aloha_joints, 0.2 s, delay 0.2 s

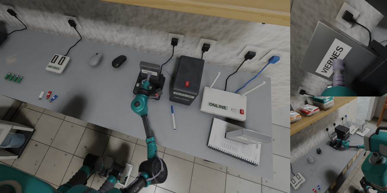R joints 59 31 -46 80 -57 -31 -33, 647 -190 121, 100 2 2, 3 -70 -71, 40. Torso joints 380. Camera 300 -317 725, 34 17 -93, 29 -95 -7
[1.027, 0.543, -0.797, 1.399, -0.997, -0.537, -0.584, 1.00, 0.380]

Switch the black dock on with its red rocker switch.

[1.012, 0.586, -0.824, 1.479, -0.904, -0.569, -0.678, 1.00, 0.380]
